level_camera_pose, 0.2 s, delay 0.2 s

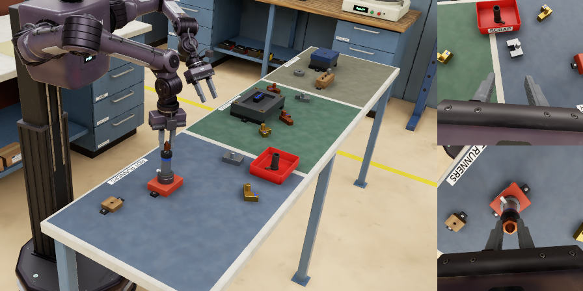R -103 798 1368, 0 100 -1, 92 0 40, 22. L 26 762 1691, 45 79 -42, -69 1 -72, 50. Base. Camera 964, 4 50 87, 100 -8 0
R474700592500600499592500540022 L507690673545579458431501428050 B500500500

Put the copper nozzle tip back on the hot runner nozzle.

R474702592500600499592500540000
